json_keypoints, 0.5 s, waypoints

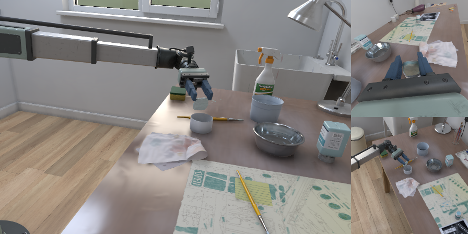R 192 -899 110, -84 -45 -30, -47 88 0, 43. Camera -585 -961 365, 90 16 -40, 21 -98 7
{"arm": {"points": [293.4, -844.9, 146.3, 207.0, -926.3, 110.3, 177.6, -871.0, 110.1]}}

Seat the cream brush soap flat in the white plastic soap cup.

{"arm": {"points": [286.4, -848.6, 125.0, 199.6, -929.0, 88.9, 171.2, -875.5, 88.7]}}
